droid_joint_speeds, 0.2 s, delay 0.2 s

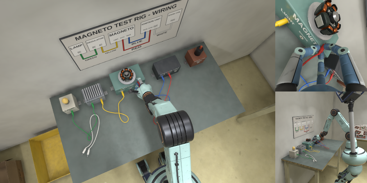R joints 8 25 126 -13 -33 67, 560 -56 929, 79 0 -61, 30 -87 39, 11, tips 0 -12 146, 15 8 147, -10 5 145. Torso joints 259. Base. Camera 179 115 2003, 29 -13 -95, -38 -93 1

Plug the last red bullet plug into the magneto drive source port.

[0.00, -0.11, 0.18, 0.03, -0.07, -0.04, 1.00, 0.000, 0.007, -0.009, -0.011, -0.004, -0.007, 0.016, -0.006, -0.011, 0.000, 0.000, 0.000, 0.00]
